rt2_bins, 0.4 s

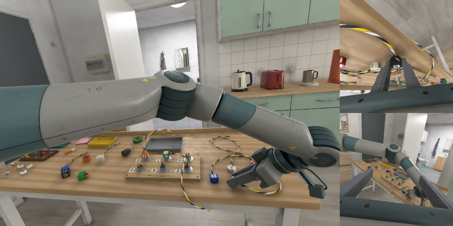R 518 -113 1164, 5 100 -7, 100 -5 0, 128. L 685 221 848, -12 69 -71, -99 -17 0, 29. Camera 302 -32 1233, 52 81 -28, 82 -56 -12

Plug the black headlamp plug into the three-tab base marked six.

0 128 128 128 128 128 128 0 128 128 143 128 128 128 255
